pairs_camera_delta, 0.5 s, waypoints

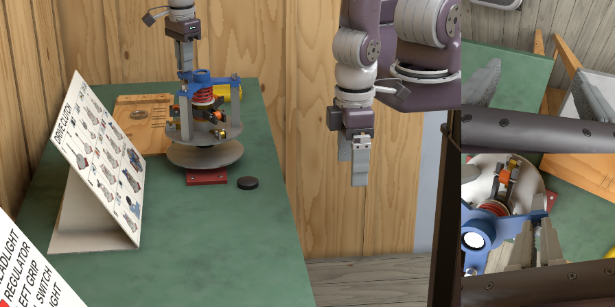R -116 -224 1953, 4 91 42, -58 -32 75, 12. L 217 23 1374, 3 91 42, 9 42 -91, 94. Base. Camera 856, -3 -91 -42

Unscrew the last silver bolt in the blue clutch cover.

R: position x=+0 y=+0 z=+0 rotation rx=-2.2 ry=-58.3 rz=-26.7 grip=-12 | L: position x=+0 y=+0 z=+0 rotation rx=+0.0 ry=+0.0 rz=+0.1
